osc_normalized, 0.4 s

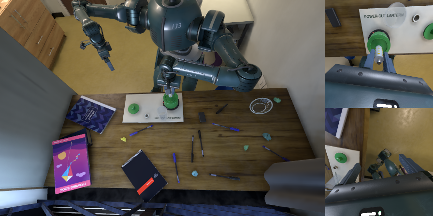R 315 -282 202, 1 0 -100, -65 -76 -1, 110. L 336 115 148, -1 0 -100, 17 -99 0, 24. Base. Camera 720 321 839, -36 -26 -90, -43 90 -9

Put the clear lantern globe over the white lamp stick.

[0.000, 0.000, 0.000, 0.000, 0.000, 0.000, -1.00, 0.000, 0.000, 0.000, 0.000, 0.000, 0.000, 0.26, 0.000, 0.000, 0.000]
